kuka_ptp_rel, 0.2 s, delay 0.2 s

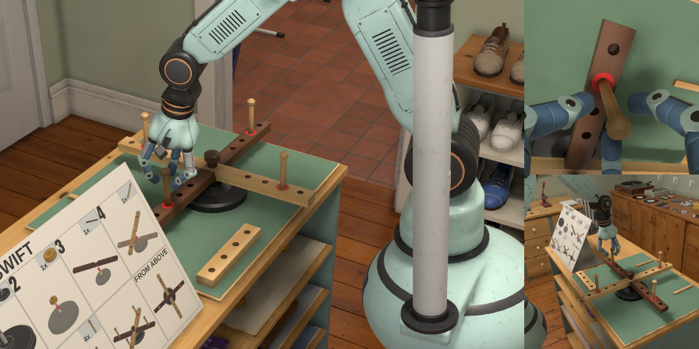R joints -13 18 111 -4 34 29, 472 106 994, 17 2 -98, 96 -22 17, 30, tips 0 -24 146, 20 11 146, -20 11 146. Torso joints 291. Base. Camera -315 1208 1863, 39 -74 -54, -88 -48 2

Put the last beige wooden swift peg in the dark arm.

PTP_REL {A1 0.11, A2 -2.49, A3 -0.62, A4 0.88, A5 2.75, A6 -0.87}
GRIP(49.5)
SET_thumb({thumb_x 0.0, thumb_y -12.2, thumb_z -0.2})
SET_index({index_x 10.7, index_y 5.1, index_z -0.3})
SET_middle({middle_x -10.3, middle_y 6.1, middle_z -0.2})
